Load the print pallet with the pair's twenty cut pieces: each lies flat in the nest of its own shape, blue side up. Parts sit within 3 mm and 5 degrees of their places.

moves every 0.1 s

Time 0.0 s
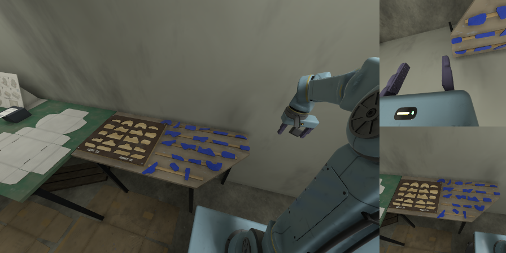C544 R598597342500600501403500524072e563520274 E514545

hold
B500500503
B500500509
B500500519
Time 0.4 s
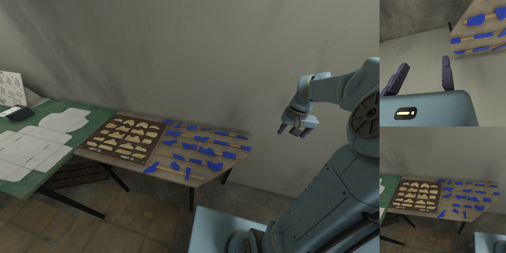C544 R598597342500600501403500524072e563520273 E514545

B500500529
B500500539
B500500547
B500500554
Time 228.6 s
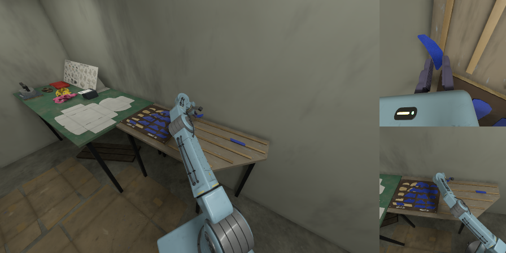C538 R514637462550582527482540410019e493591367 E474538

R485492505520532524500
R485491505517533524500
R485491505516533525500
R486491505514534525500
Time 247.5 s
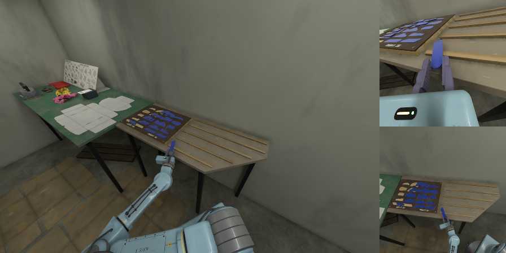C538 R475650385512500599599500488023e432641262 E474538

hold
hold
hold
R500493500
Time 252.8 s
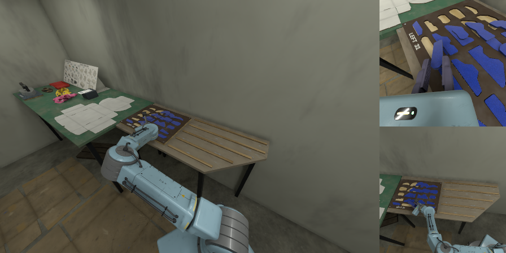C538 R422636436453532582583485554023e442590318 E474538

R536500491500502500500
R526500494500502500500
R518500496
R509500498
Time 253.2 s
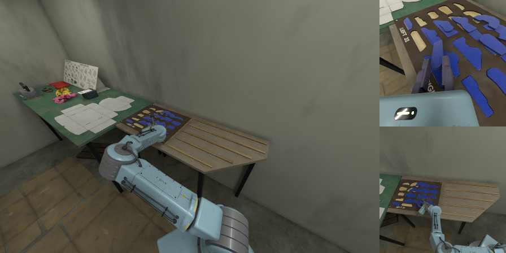C538 R434636433455532583584485552023e443587317 E474538

hold
hold
R500504500
R499507501
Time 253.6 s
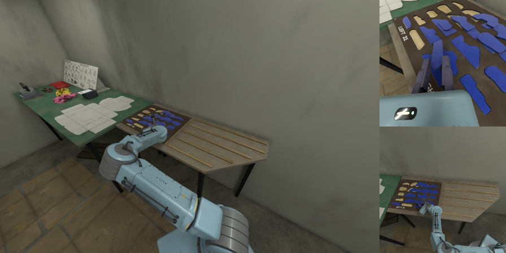C538 R435637433455532583584485552023e443587317 E474538

R497506501
R496503502
R493502504500501500500
R490501506
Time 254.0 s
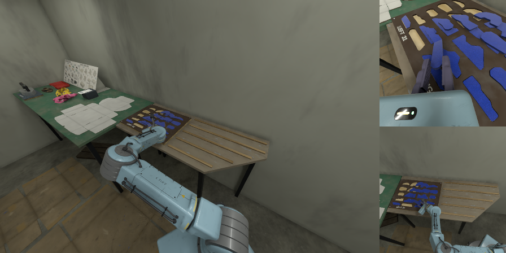C538 R432639434455532584585485551023e443589318 E474538

R487500508
R484499511
R481500513500499500500
R479500513
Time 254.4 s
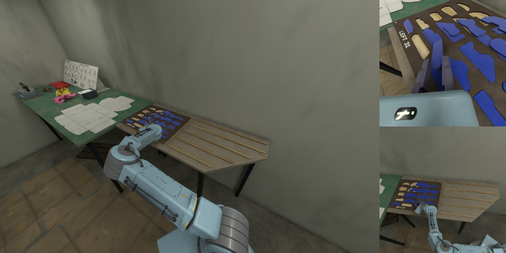C538 R425639439455532584585485551023e443592320 E474538

R479500513
R479500513
R481500512
R483500510500499500500
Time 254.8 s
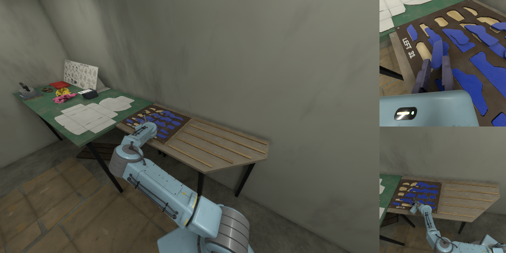C538 R416639444455532583584485551023e444596324 E474538

R488500507
R492500505
R496500502
hold
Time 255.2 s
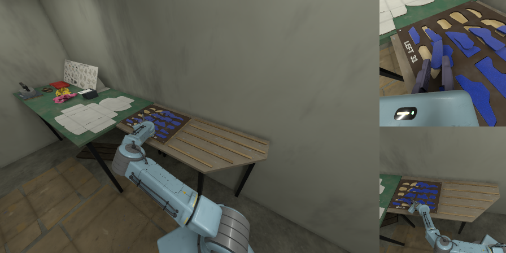C538 R413639446454532583584485552023e445597327 E474538

R500500500
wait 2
R498499501
R496499503
R494499504
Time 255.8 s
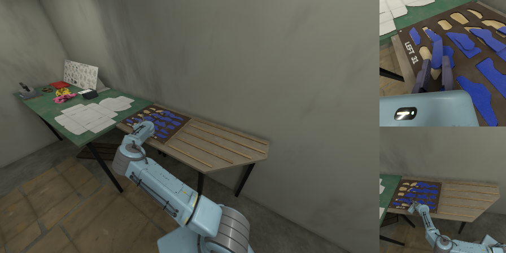C538 R412638447454532583584485552023e445597327 E474538

R492500503
R491501503
R491501503
R494500502
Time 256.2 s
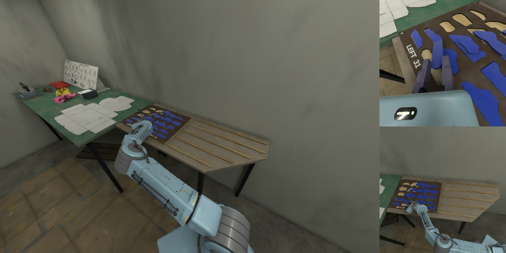C538 R409638448454532583584485552023e446599329 E474538

R496500501
R498500501
hold
hold
hold
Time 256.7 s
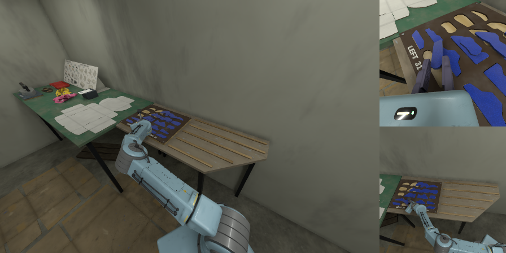C538 R407638448454532583584485552023e446599329 E474538

R501496500
R503492499
R511493499
R521497500
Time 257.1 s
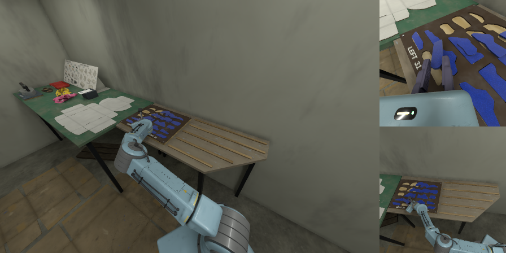C538 R411636448454532583584485552023e446597329 E474538

R535499502
R544500502
R546500502
R542500502
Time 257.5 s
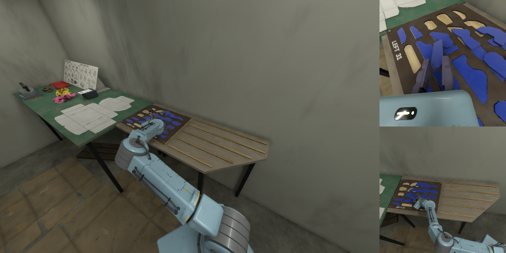C538 R429636449454532583584485552023e448592330 E474538

R532500502
R522500501
R511500501
R504500501
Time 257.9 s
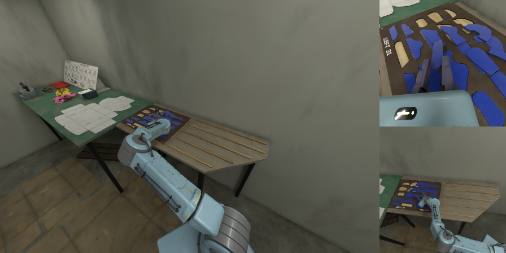C538 R437636450454532583584485552023e450590332 E474538

hold
hold
R498504500500501500500
R497507501
R497506501500501500500
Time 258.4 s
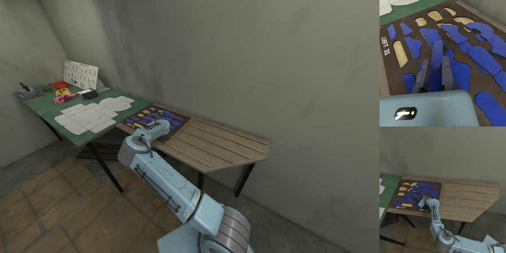C538 R436638450455532584585485551023e450592332 E474538

R498503502
R495502503
R493501505
R491500506
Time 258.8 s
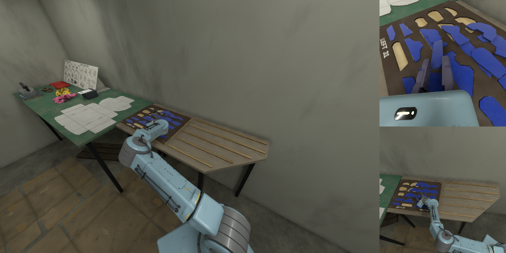C538 R434639452456532584585485551023e450593333 E474538

R489500506500499500500
R487500507
R487500508
R487500509
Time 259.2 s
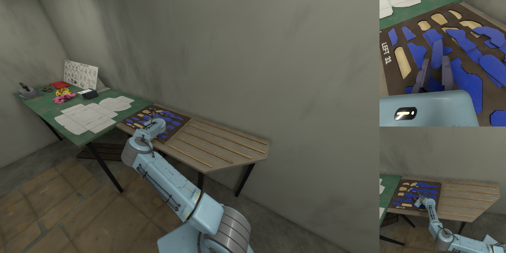C538 R429638454455532583585485551023e450595335 E474538

R487500509
R488500507
R489500506
R492500505
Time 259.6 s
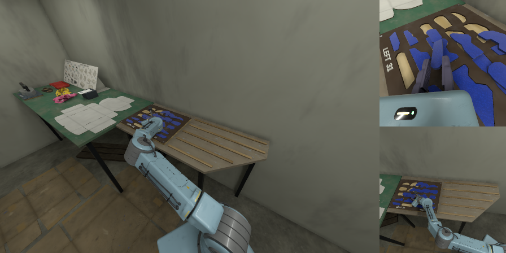C538 R423639458455532584585485551023e451598337 E474538

R495500504
hold
hold
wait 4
R499500499
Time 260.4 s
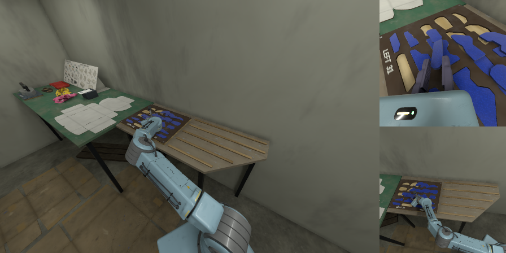C538 R422638459455532583585485551023e452599338 E474538

hold
R500500500
hold
hold
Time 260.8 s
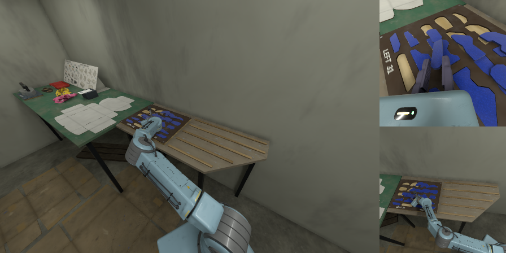C538 R422638458455532584585485551023e452599338 E474538

R498500501
R496499503499499500500
R495500505499496500500
R495500507500494500500
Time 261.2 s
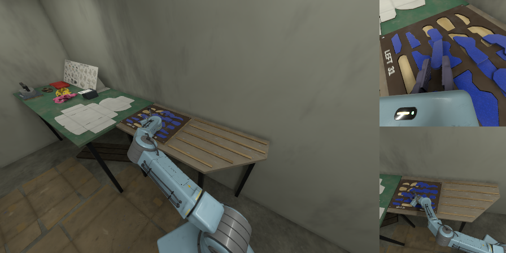C538 R421638460452532582583485555023e453599340 E474538

R494501507500495500500
R493500505500497500500
R494500503
R496500502
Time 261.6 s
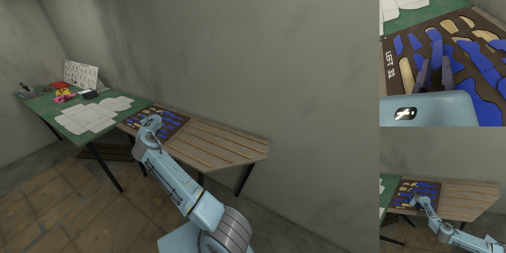C538 R418638462449532580580485557023e456600344 E474538

R498500501
hold
hold
R498500500500501500500
R495500501500502500500
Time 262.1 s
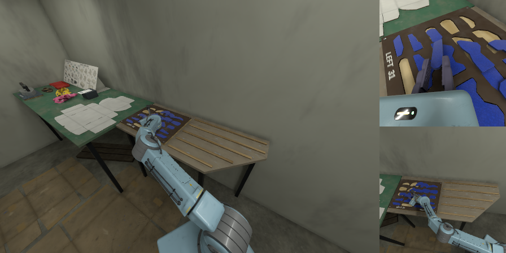C538 R417638462450532580581485557023e456601344 E474538

R493500501500503500500
R492500502500503500500
R492499502500502500500
R493500502500502500500
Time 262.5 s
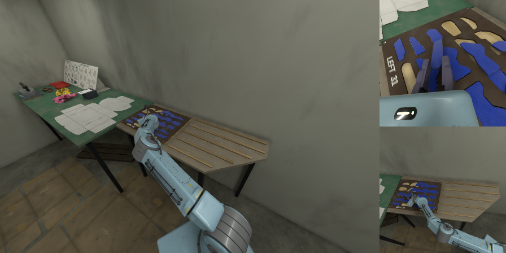C538 R414638463453532582583485554023e456602344 E474538

R495500502500502500500
R496500501
R498500501
R499500500
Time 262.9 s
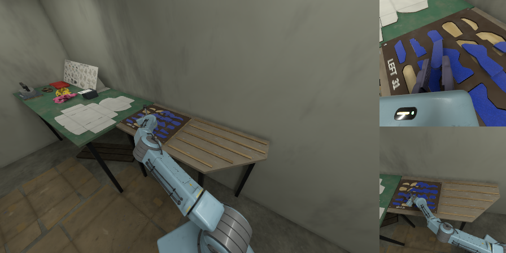C538 R412638464454532583584485553023e456603345 E474538

hold
hold
R501496500
R503493499
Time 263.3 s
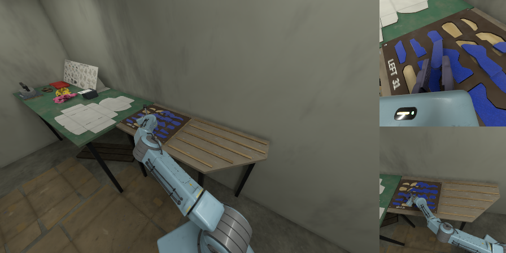C538 R413637464454532583584485552023e456602345 E474538

R511494497499501500500
R521498496
R533499495
R543500493
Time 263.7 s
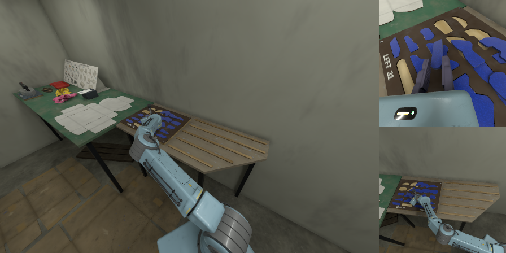C538 R424636462455533583584486552023e455598342 E474538

R551500492501501500500
R554500492
R551500493
R544499494
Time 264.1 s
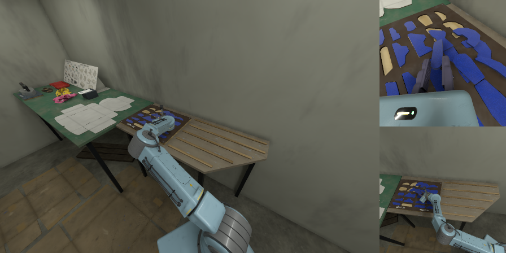C538 R443636459455532583585485551023e456591340 E474538

R533501495
R522501497
R511500499
R503500500
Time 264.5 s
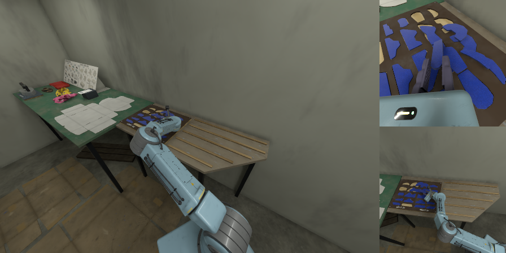C538 R454636457455532583585485551023e458589342 E474538

R500500500
hold
R500500500
R499503500
R498506501
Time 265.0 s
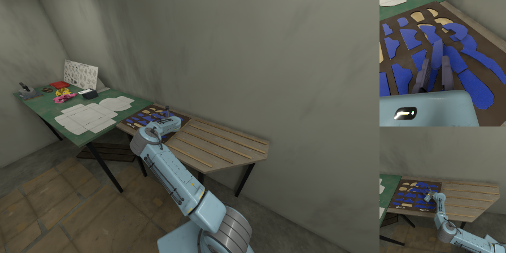C538 R454637457455532583585485551023e458589342 E474538

R498506501
R497504502
R496502503
R495501504
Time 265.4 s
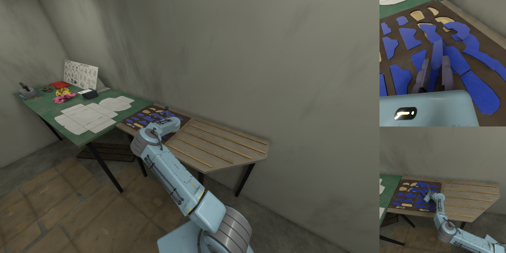C538 R452639458455532583585485551023e458591342 E474538

R494500505
R492500505
R492500506
R493500506500499500500
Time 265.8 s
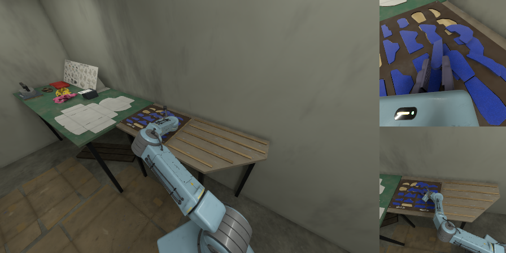C538 R449639461455532583584485551023e458592343 E474538

R495500504
R496500503
hold
hold
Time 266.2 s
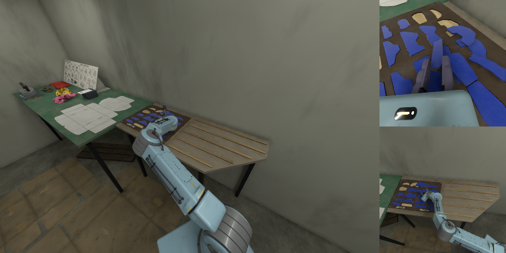C538 R447639462455532583584485552023e459593344 E474538

hold
R501495499
R503492498
R508493495
R515498491
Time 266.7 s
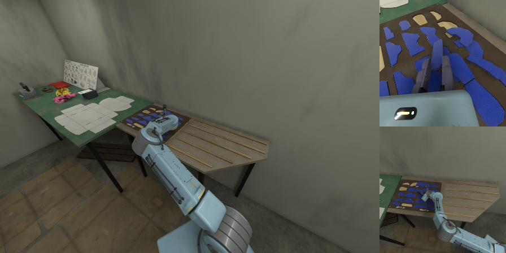C538 R449637460455532583584485552023e459591343 E474538

R525499486
R533500481
R538500479
R539500478
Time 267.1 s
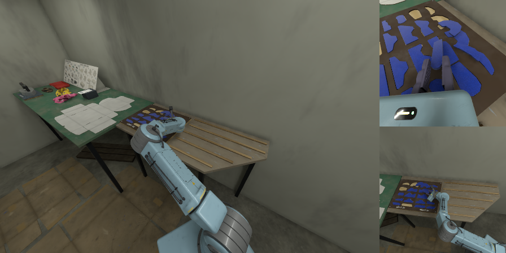C538 R460636454454532583584485552023e460585342 E474538

R537500479
R532500481
R524500486
R517500491
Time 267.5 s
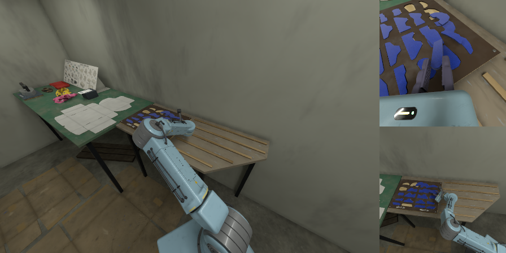C538 R476636445455532583584485552023e464579342 E474538

R508500496
hold
hold
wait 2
R500503501500499500500
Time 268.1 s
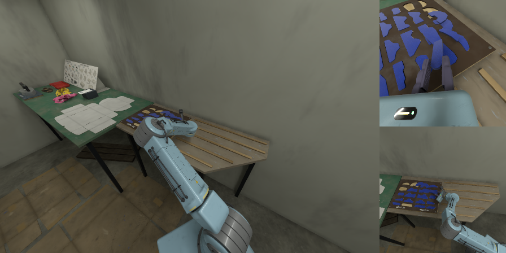C538 R478636444455532583584485552023e465578342 E474538

R501506501
R500506502
R497504502
R493501505499499500500
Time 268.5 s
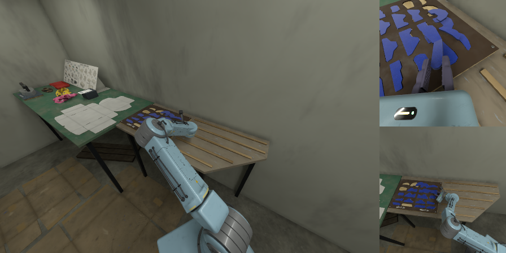C538 R477639445454533582584485553023e465580343 E474538

R489500508
R484500510500499500500
R478500511
R476500513500501500500
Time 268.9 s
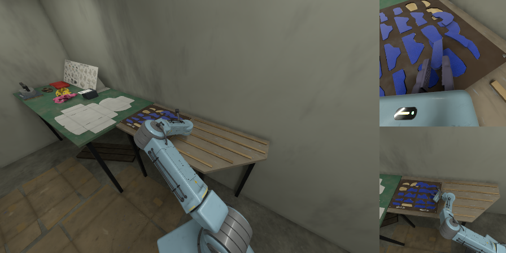C538 R470639449453533582583485554023e464582344 E474538

R475500515
R474500515500501500500
R473500515
R474500515
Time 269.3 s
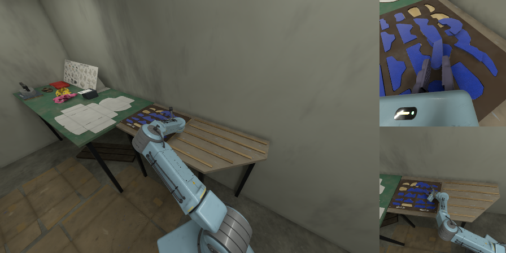C538 R460639455454533582584485553023e461587343 E474538

R475500515
R477500514
R480499512
R485500509
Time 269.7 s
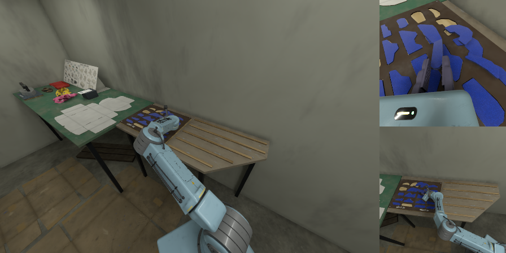C538 R449638462454533582584485553023e460592345 E474538

R490500505
R495500502
hold
hold
hold
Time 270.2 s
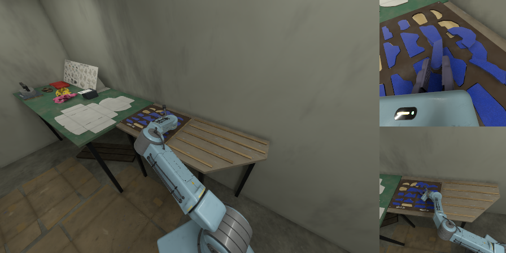C538 R447638463454533582584485553023e460593345 E474538

R495500502500501500500
R490500505500502500500
R484500508
R481499511
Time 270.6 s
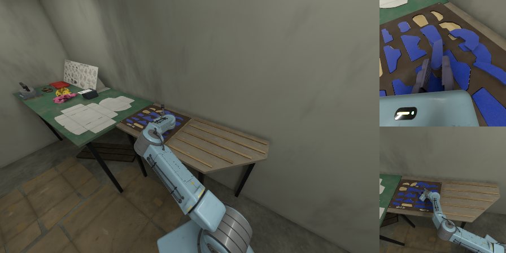C538 R443638465455533583585485551023e459595346 E474538

R478500513
R478500514
R479500514
R482500512
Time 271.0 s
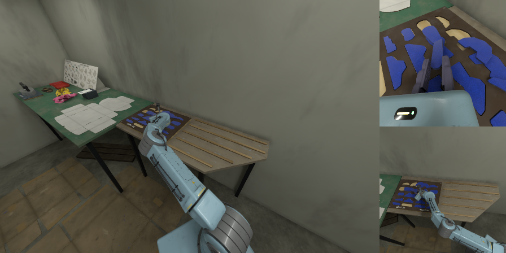C538 R434638471455533583585485551023e462600350 E474538

R487501509500499500500
R491499506
R496499503
hold
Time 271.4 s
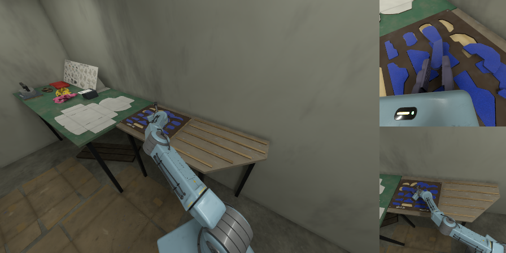C538 R429638474455533583584485552023e464603353 E474538

hold
hold
hold
R498501501
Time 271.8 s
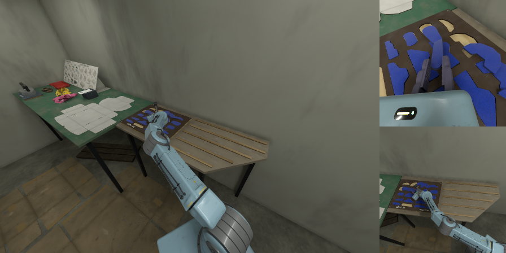C538 R429638474455533583584485552023e464603353 E474538

R495501502
R493501504
R491500506
R491500507
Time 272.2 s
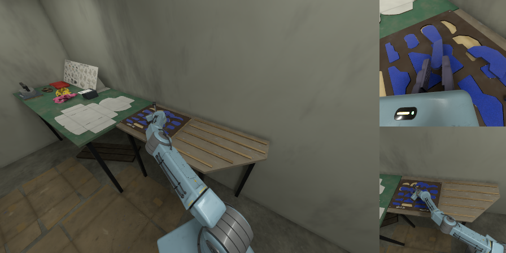C538 R426638476455533583584485552023e466605355 E474538

R491500506
R494500504
R496500503
hold
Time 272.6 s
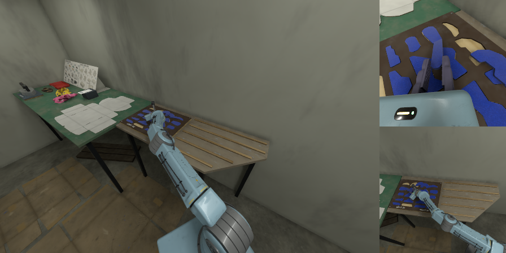C538 R423638477455533583584485552023e469608357 E474538

hold
hold
R501495500
R503491499500499500500
R511493499500498500500
